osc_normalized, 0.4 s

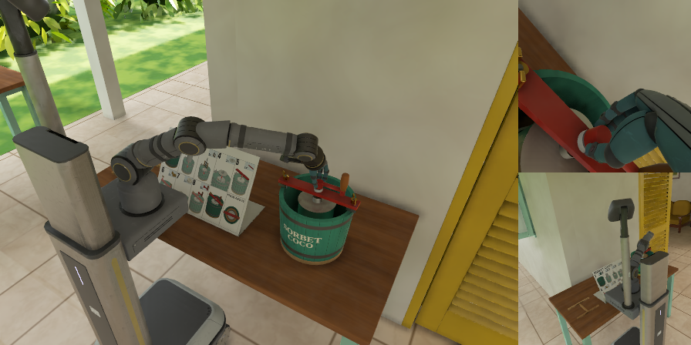R 358 -502 983, 1 -9 -100, 100 -3 1, 19, tips 13 22 104, 18 53 105, 3 54 105. Base. Camera -539 -833 1700, 69 43 -59, 53 -85 1

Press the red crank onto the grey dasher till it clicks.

[-0.002, -0.002, 0.039, -0.007, -0.008, -0.001, 0.38, 0.001, -0.070, 0.008, 0.002, 0.048, 0.008, -0.003, 0.035, 0.005, 0.000, 0.000, 0.000]
